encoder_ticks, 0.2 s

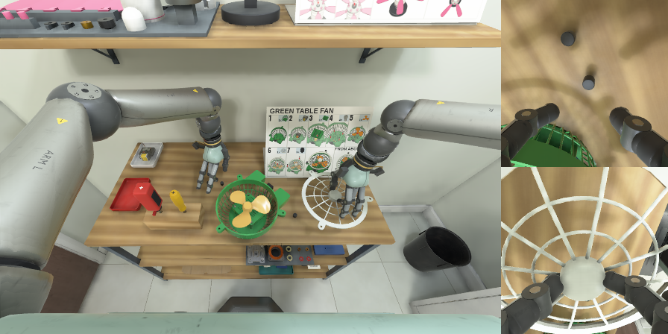R joints 108 54 -125 106 -63 13 -52, 486 -297 126, -7 16 -98, -98 -21 3, 32, tips 0 -27 144, 23 78 145, 0 23 146, -23 77 145. L joints 94 13 -120 63 -68 24 -66, 606 120 86, -14 -6 -99, 87 -48 -9, 43, tips 0 31 145, 23 -102 129, 0 -30 147, -23 -103 129. Torso joints 773. Base. Head 0 50. Camera 133 -2 695, 64 0 -77, 0 -100 0
3273,2668,629,3250,1327,2198,1453,32,0,-27,144,23,78,145,0,23,146,-23,77,145,3118,2193,688,2770,1278,2322,1296,43,0,31,145,23,-102,129,0,-30,147,-23,-103,129,773,0,0,2048,2049,2618

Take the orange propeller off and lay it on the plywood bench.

3219,2706,645,3182,1315,2187,1330,17,0,5,129,23,77,145,0,-23,119,-23,77,145,3118,2195,689,2771,1278,2322,1295,43,0,31,145,23,-103,130,0,-29,147,-23,-102,129,773,0,0,2048,2049,2617
